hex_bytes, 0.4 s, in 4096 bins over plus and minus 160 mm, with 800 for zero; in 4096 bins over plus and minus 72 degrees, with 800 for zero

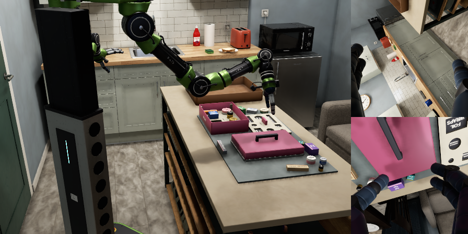R 445 620 1613, 20 98 3, 8 -5 100, 62, tips 0 -40 145, 12 39 147, -12 39 147. L -384 513 2177, 59 45 67, -58 82 -4, 126, tips 0 75 145, 12 -74 147, -12 -74 147. Base. Camera 827, -1 38 93, 100 2 0

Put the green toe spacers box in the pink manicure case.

80E80F7F280080080081D8008008008008008008008008007EE8108028008008000008008008008008008008008008007A96E7882
